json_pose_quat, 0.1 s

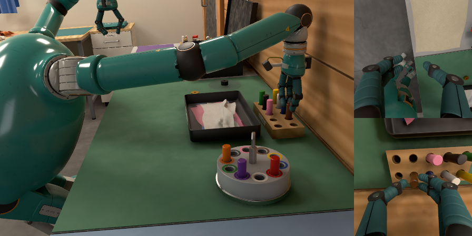R 575 -586 77, 0 1 -100, 54 84 0, 22, tips 0 -20 145, 12 19 146, -12 19 147. L 426 245 232, 1 0 -100, 71 -71 0, 42, tips 0 30 146, 12 -29 147, -12 -29 146. Base. Camera -164 -1115 433, 51 76 -40, 81 -58 -7
{"right": {"position": [0.575, -0.586, 0.077], "rotation": [0.003, -0.284, -0.959, -0.003], "gripper": 0.022, "thumb": [0.000, -0.020, 0.145], "index": [0.012, 0.019, 0.146], "middle": [-0.012, 0.019, 0.147]}, "left": {"position": [0.426, 0.245, 0.232], "rotation": [0.000, -0.924, -0.383, -0.005], "gripper": 0.042, "thumb": [0.000, 0.030, 0.146], "index": [0.012, -0.029, 0.147], "middle": [-0.012, -0.029, 0.146]}, "base": [0.000, 0.000, 0.000]}

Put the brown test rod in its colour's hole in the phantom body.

{"right": {"position": [0.575, -0.586, 0.072], "middle": [-0.012, 0.020, 0.147]}}
